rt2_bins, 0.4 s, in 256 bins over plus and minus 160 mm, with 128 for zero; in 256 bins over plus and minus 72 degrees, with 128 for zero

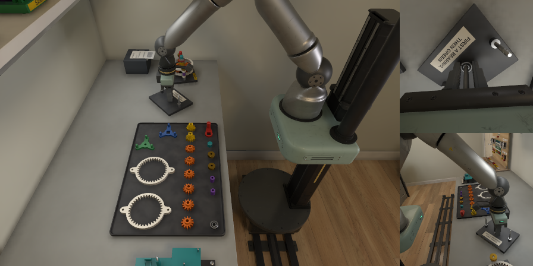R 565 -91 28, 0 0 -100, 0 100 0, 21. Base. Camera 441 762 662, 0 -71 -71, -100 0 1

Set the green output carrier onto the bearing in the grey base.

0 128 128 128 128 128 128 172 128 128 128
